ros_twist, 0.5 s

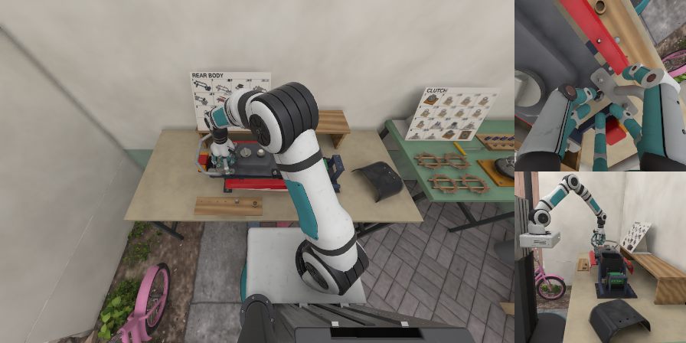R 509 343 219, -7 0 -100, 7 100 0, 33, tips 0 -24 147, 61 -19 147, 14 20 147, -14 20 146, -24 -8 147. Base. Head 0 57. Camera 12 189 906, 54 0 -84, 0 -100 0

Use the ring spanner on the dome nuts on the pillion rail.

twist: {linear: {x: 0.000, y: 0.000, z: -0.001}, angular: {x: 0.00, y: 0.00, z: 0.00}}
gripper: {position: 0.032}
thumb: {thumb_x: 0.000, thumb_y: 0.000, thumb_z: 0.000}
index: {index_x: -0.011, index_y: 0.003, index_z: 0.002}
middle: {middle_x: 0.000, middle_y: 0.000, middle_z: 0.000}
ring: {ring_x: 0.000, ring_y: 0.000, ring_z: 0.000}
little: {little_x: 0.000, little_y: 0.000, little_z: 0.000}
cmd_vel: {linear: {x: 0.000, y: 0.000}, angular: {z: 0.000}}
head: {pan: 0.00, tilt: 0.00}
